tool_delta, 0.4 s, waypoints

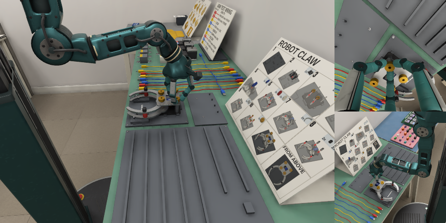R 28 378 607, 0 100 0, -98 0 -19, 19, tips 0 -18 151, 14 8 151, -16 9 151. Base. Camera 446, -1 58 81, 100 2 0

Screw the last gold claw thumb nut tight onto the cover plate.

R500500499500500510485t500510495i487492492m514492492 B500500500
